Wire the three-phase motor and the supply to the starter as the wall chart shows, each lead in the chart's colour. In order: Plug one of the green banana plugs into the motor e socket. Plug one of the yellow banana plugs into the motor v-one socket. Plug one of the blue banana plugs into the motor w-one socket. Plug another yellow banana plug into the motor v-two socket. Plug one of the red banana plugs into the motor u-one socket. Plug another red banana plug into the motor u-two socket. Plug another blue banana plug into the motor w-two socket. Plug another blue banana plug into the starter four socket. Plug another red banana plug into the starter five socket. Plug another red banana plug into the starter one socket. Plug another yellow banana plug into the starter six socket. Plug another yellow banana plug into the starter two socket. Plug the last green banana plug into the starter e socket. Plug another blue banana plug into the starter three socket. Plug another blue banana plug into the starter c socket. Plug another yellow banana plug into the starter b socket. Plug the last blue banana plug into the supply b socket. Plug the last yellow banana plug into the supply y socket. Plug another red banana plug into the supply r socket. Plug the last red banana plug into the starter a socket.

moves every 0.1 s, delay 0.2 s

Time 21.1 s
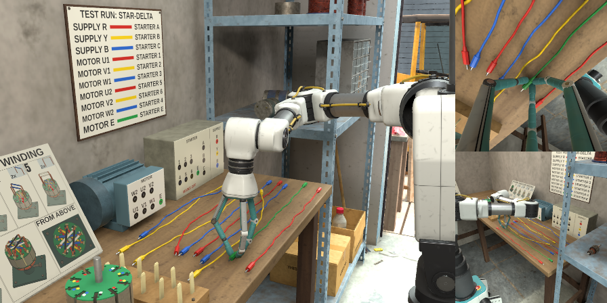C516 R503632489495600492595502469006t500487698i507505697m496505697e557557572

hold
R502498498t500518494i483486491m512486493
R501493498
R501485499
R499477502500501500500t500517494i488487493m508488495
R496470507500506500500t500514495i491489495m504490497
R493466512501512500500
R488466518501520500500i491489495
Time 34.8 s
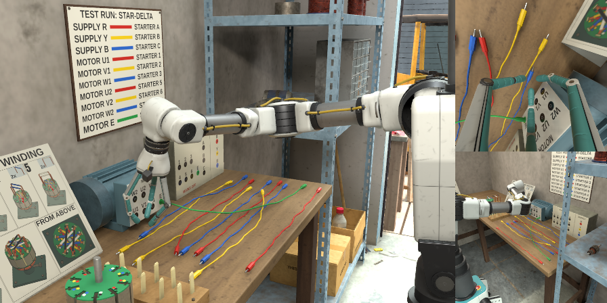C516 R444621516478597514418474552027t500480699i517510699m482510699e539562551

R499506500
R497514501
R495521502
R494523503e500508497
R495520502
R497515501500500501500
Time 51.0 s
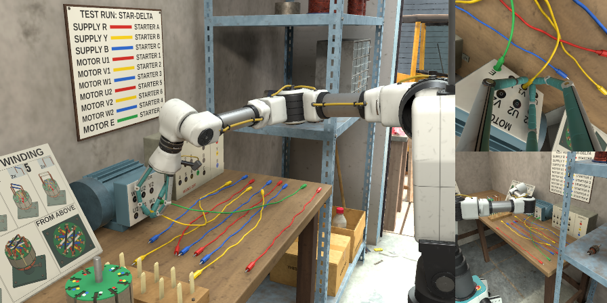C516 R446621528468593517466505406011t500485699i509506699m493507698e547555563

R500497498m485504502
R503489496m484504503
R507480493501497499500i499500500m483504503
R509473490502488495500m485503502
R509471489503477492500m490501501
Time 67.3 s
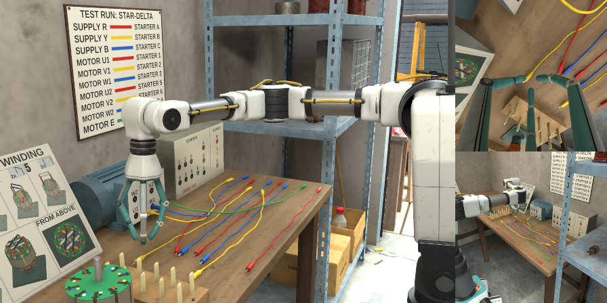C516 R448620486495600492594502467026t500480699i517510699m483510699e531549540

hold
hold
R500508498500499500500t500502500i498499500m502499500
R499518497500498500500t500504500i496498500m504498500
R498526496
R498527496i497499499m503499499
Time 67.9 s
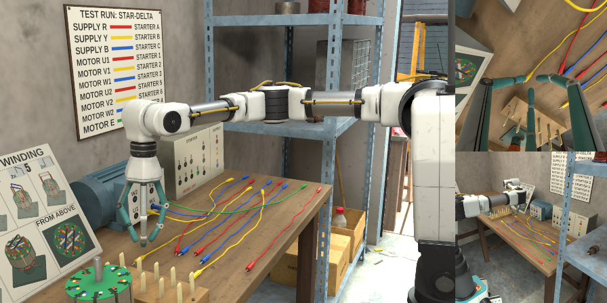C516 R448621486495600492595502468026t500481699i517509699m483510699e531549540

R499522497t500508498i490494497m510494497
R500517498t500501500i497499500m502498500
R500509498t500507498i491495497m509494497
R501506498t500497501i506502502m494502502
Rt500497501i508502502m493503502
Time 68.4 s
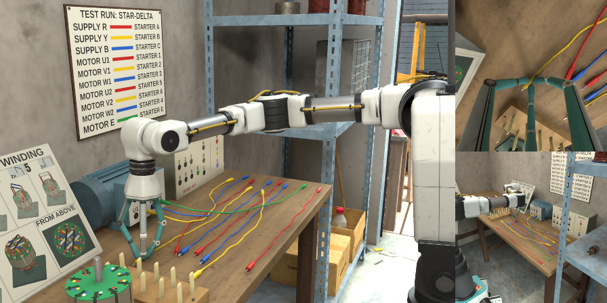C516 R447631485496600492595502469008t500488698i508506697m492506698e530555538

Rt500499501i502499501m498499501
Rt500508498i492493498m512492496
Rt500515495i483488493m522487491
Rt500518493i480487491m521487490
Ri481487491m515488493
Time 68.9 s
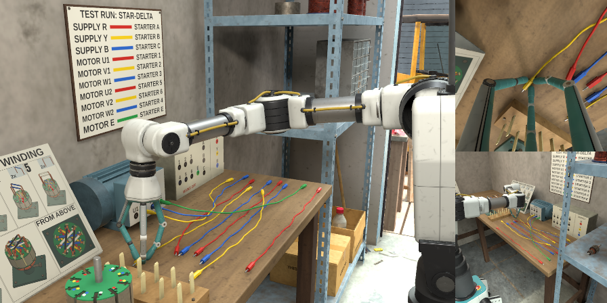C516 R447632485495600492595502469011t500486699i508506698m490506699e530556538

Rt500518494i482487491m513488493
Ri483486491m513487493
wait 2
R501498498
R501493498
R502485499i484485491m512486493
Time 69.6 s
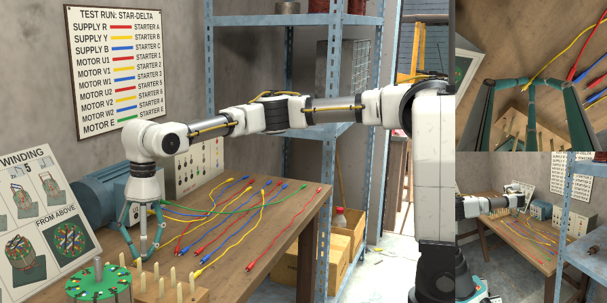C516 R447632485495600492595502469005t500487698i505505697m495505697e530556538

R503475501500501500500t500519493e501486504
R506467507500507500500e503481510
R509462513501514500500
R512463519502522500500t500518493i485484491
R514465522502528501500
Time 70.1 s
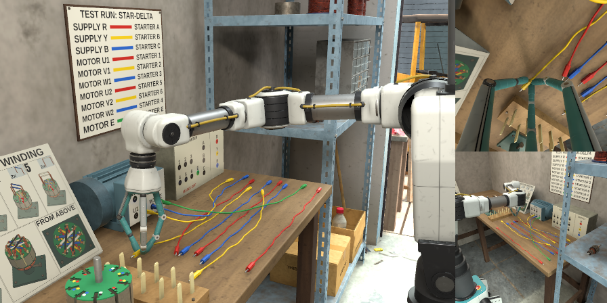C516 R448626486495600492594502467005t500486698i505505697m494504697e531552540

R516471524502532502500m512486494
R516475525502533502500
R516480527501533502500t501519493i486484491m511486494
R515482527501533503500e517490523
R515486527501534504500
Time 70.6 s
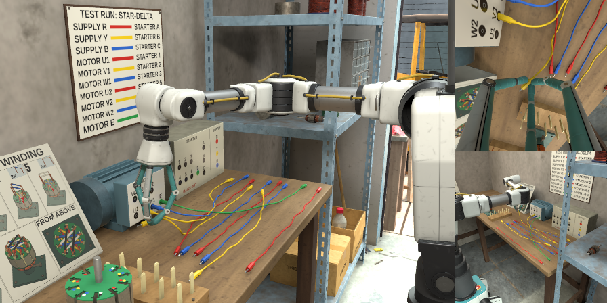C516 R453612496490600497574505433005t500486698i504504697m494504698e536545550

R515488527501534504500
R514490528500534504500t501520493i487483492m511487494
R512492529499534504500
R510494529499534505500
R508497530499533505500t501520493i488483492m510487495
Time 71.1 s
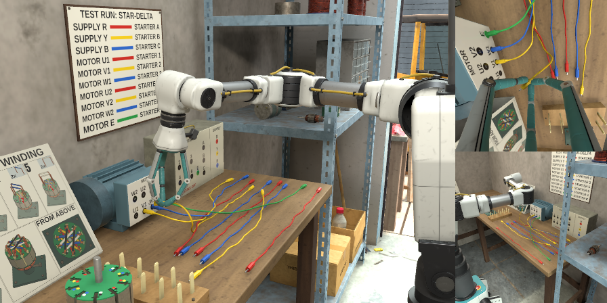C516 R459606509485599504531509405005t500486698i504504697m494503698e544542560

R504500531498532506500e515503515
R500503531498530505500e514504513
R495507529498524504500e510505509
R491509525498517503500i488483492m509487495
R487510520
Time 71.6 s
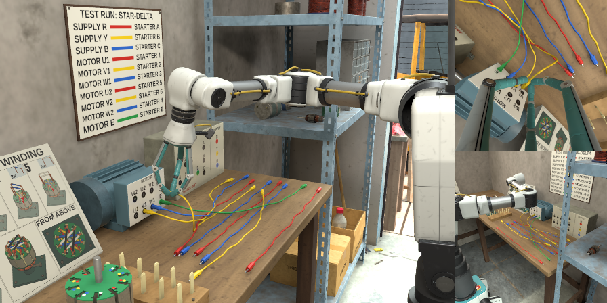C516 R461605523480598510482506402005t500485699i504503697m494503698e551543568

R486510514500504501500
R490506507
hold
R499499500t501521492i489482492m508487495
hold
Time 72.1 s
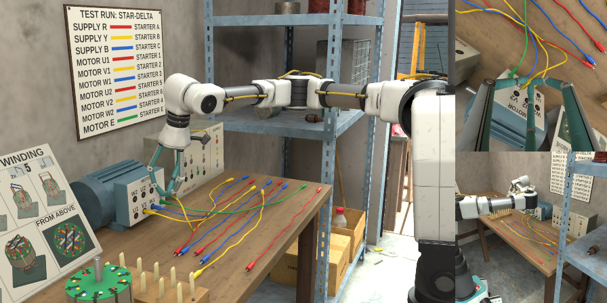C516 R456610532480597511467504406005t500485699i504503697m493503698e551545568

hold
R498499501500496500500
R495499503501493499500
R494499504501493499500
R494499502
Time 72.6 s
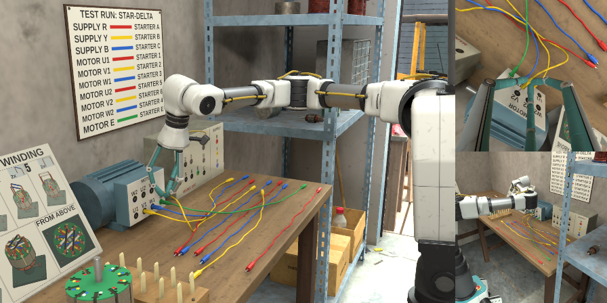C516 R455610532479597511468504405005t500485699i504503697m493503698e551545568

R495499501t501521492i490482492m507487495
R496498501
R496497501
R496496502
R495496502
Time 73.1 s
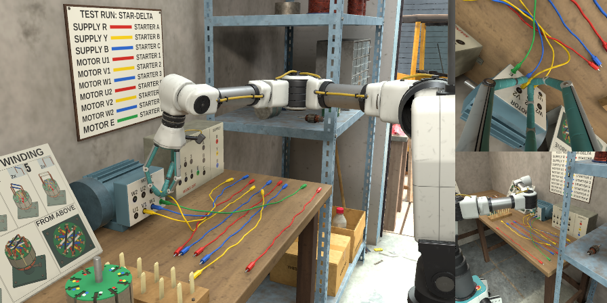C516 R453610534480597510474505403005t500485699i504503697m493503698e550545567

R495496502
R496497502
hold
R498498501
Rt501521492m505487496
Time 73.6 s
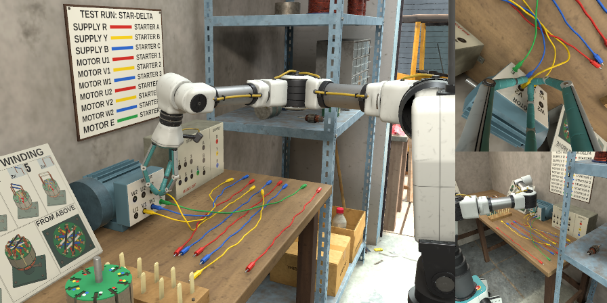C516 R451609535480597510474505404005t500485699i505503697m494502698e549545566

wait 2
R500498500t500511496i494491496m503494498
R501498499500501501500t500501500i500500501m501500500
R502499499501502504500t500499500i501500500m499500500
R503500499503504508500t500499500i501500500m498500500
R504501499504506510500t500498500i502500500m497500500
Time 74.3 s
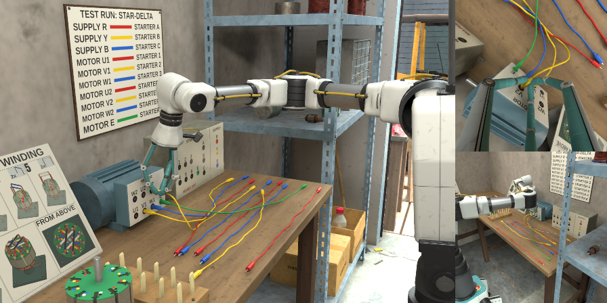C516 R451609535480597510474505404007t500484699i505504697m494503698e549545566

R504501498503506510500i502500500
R503501499502505507500m498500500
Rt500501499i501500499
Rt500503499i501500499
Rt500502501i505502502m498502501
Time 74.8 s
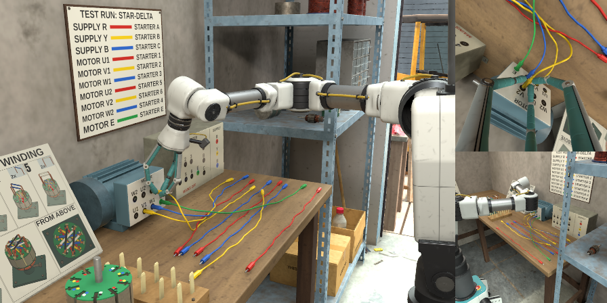C516 R452609535469594516466505406012t500481699i508505698m491504698e553547570

Rt500502501i505502503
Rt500503501i505502502
Rt500505500
Rt500505500
Rt500504498i494497498m506496498
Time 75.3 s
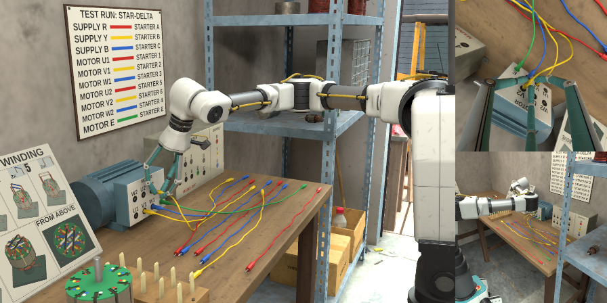C516 R452609535468593516466505406016t500485700i513507699m489507699e554548570

Rt500515494i480489492m519488492
Rt500524489i469482485m530482484
Rt500527488i470481484m531480483
hold
hold
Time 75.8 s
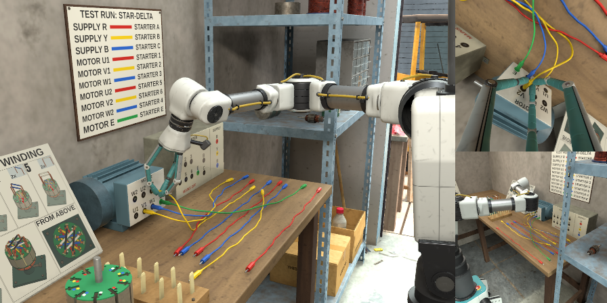C516 R452609535468593516465505406006t500488699i505506697m495507698e554548570

R499499499t500521491i480484489m522483488
R498499500t500523490i477483487m525482486
R496498501t500524490i476482487m525481486
R494498502t500528488i472480483m529479482
R493498502t500531486i467477480m533476479
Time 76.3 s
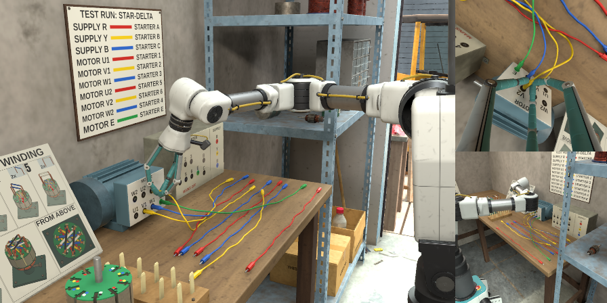C516 R452610535468593516466505406005t500489698i505507697m496507697e553548570

R492498503t500534484i463475476m536474476
R492498503
R491497503m534475477
hold
hold
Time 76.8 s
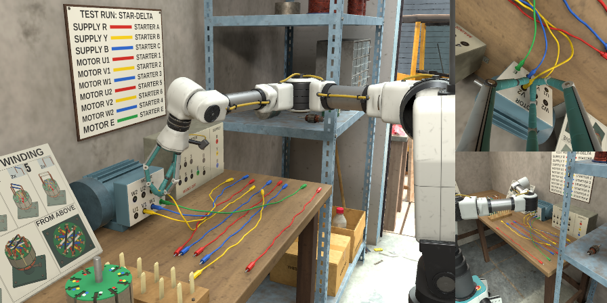C516 R450609536469594516465505406005t500489698i505506697m497507697e553548569

hold
R497498500t500518493i480487490m518486490
R500498498t500501500i500500501m500500501
Rt500499500m499500500
Rt500499500i501501500m499501500
Rt500499499i501500499m499501499
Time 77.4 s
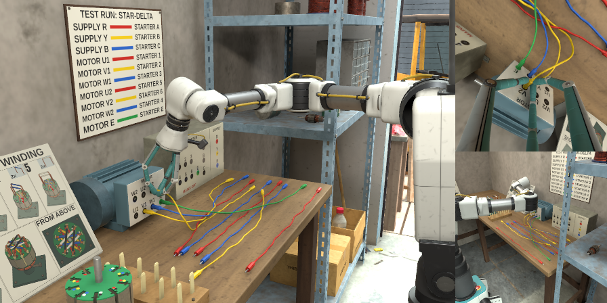C516 R450609536469594516465505406008t500487699i507507698m496507698e552548569

Rt500499499i501501499m498501499
Rt500498500i502501500m497501500
R502498498t500498500
R506491495t500496501i505502501m491502502e502493502
R511483490500498499500i506501501m488502502
R516477483502490497500m492501502
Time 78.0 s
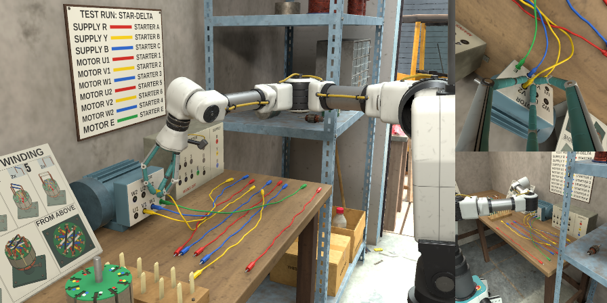C516 R450609536468593516466505406015t500483698i510509698m493509697e553548569

R519477477503481494500i503500501
R518482474504473491500i502501501
R516488473504468489500m499500500
R513493472504466489500
R512496473503465489500
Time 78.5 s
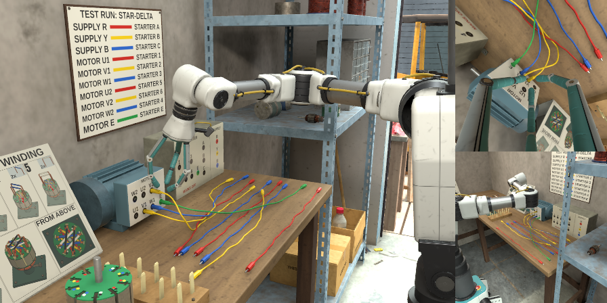C516 R457601528471595513488510401026t500480699i516510699m484510699e553542570

R510499474502464490500
R510501475501464491500
R509504475500464491500e493498493
R509505475500464492500
R508507475499464493500
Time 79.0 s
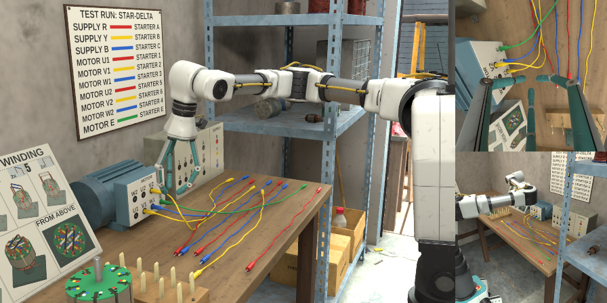C516 R462601517482598504542512410027t500480699i517510699m483510699e550539567

R508509475499464494500
R508512475498464495500
R508515476498464496500
R508518477498465497500
R507521479498468498500e494512494
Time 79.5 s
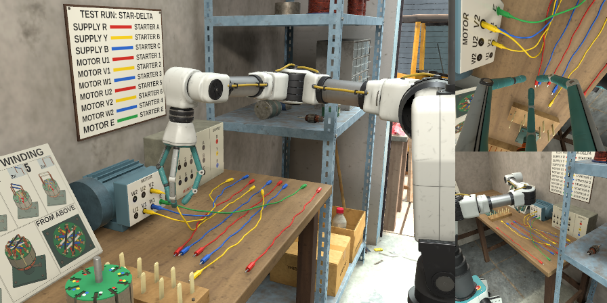C516 R466605506492600496583505444027t500480699i517510699m483510699e547540563

R506523482499474499500
R505524486499482500500
R503524490500490500500
R502523494
R502517496500499500500
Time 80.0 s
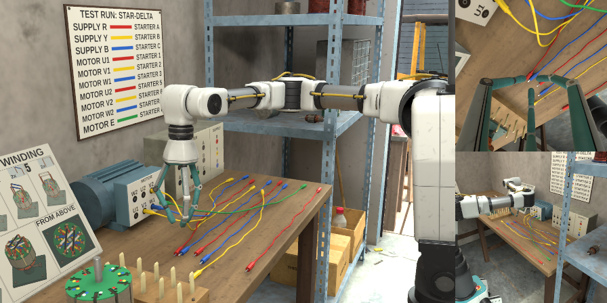C516 R469615498497600491598502481027t500480699i517510699m483510699e544546561

hold
hold
hold
R500504503500504500500t500501500i498498500m502498500
R500509508501508499500t500503501i496497500m504497500
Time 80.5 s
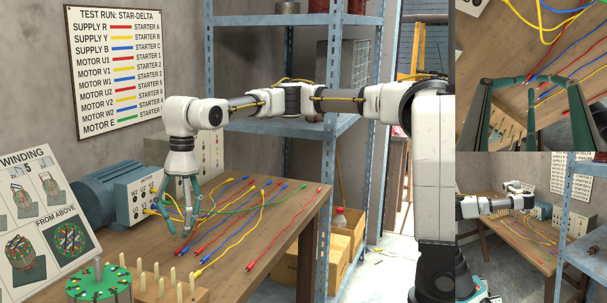C516 R470621497497600491599502483027t500480699i517510699m483510699e544549560

R500514511503511498500
R500516509505512497500t500500501i499500500m501500500
R500518505507509497500t500507498i491495497m509495497
R500519502507505498500t500502499i500500501m501500500
R500517500t500501500i502501501
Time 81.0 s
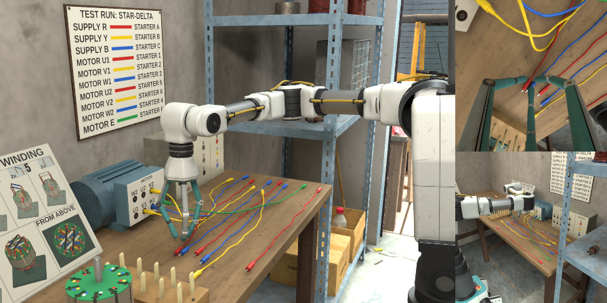C516 R470626501499600495596500471019t500483700i513508699m486508699e544551560

R500514501
R497508501
R493503502
R490501502e494498494
R488501503i501498500
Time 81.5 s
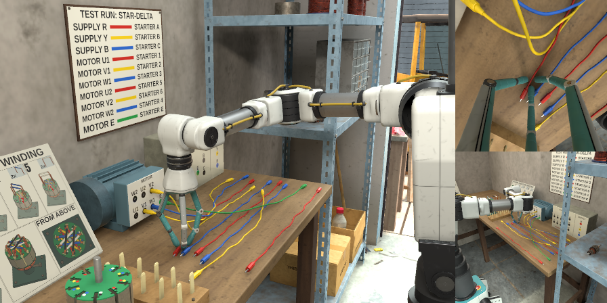C516 R469632502500600500595500468017t500486699i513509699m488508699e543554558

R488501503t500499500
R489500503t500496500i503500500m496501500
R492493501t500492501i506502501m493502501
R496484499498499501500i506502501m493502501
R501474495495494502500t500497500m496501500
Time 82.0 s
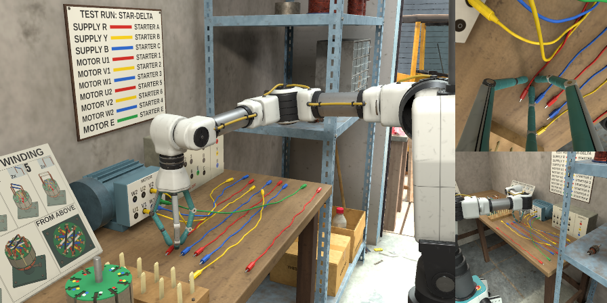C516 R464632504500600500595500468020t500484699i514508699m486509699e541553556

R504469491493489503500t500501500i500501500m500500499
R505474487493488503500m502500500
R505482485495489502500t500501500
R503490488498493501500
hold
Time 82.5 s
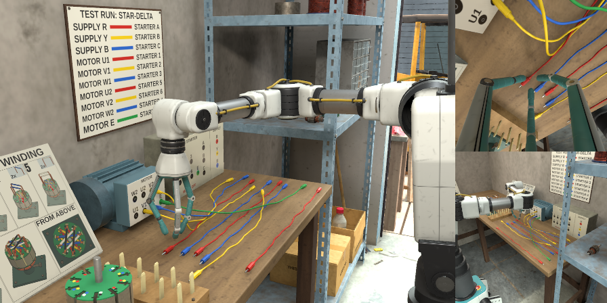C516 R465622500497600492598501479028t500480700i518510700m482510699e542550558

hold
R501499498
hold
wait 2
R499505499500505500500t500504500i497498500m503498500
R498511498500510500500t500503499i496497499m504497499
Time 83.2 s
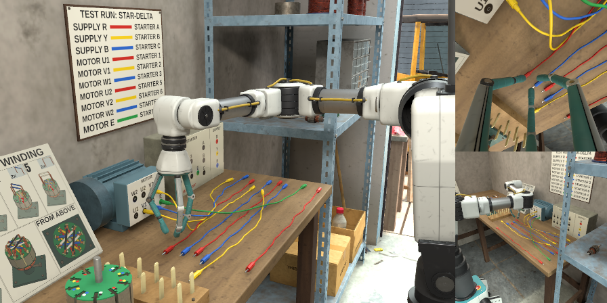C516 R465621498497600491599501484028t500480700i518510700m483510700e542549558

R497517498500513500500t500509497i488493496m511493496
R497518497500512500500t500502499i498499499m502499499
R498519497500508500500t500507498i492496497m508496497e499508498
R499520497500504501500t500498502i504502502m496502502
R499518498t500501500i496498500m503498500
